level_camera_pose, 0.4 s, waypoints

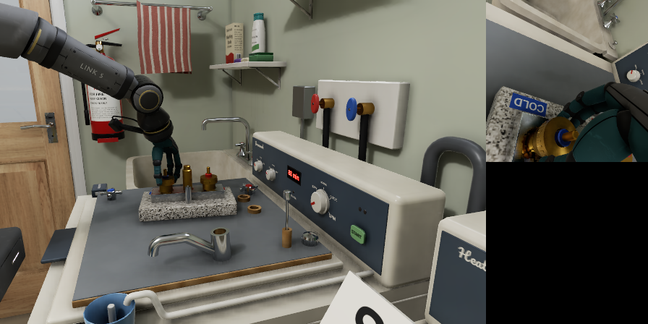R -183 239 768, -4 99 -13, 34 14 93, 39, tips 13 13 105, 21 65 106, 5 65 105. Base. Camera 335, 0 25 97, 100 0 0
R454560442496599487534514593039t500500500i500500500m500500500 B500500500

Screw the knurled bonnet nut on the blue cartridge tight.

R454560442507599488449514585047t499496500i499504500m500504500
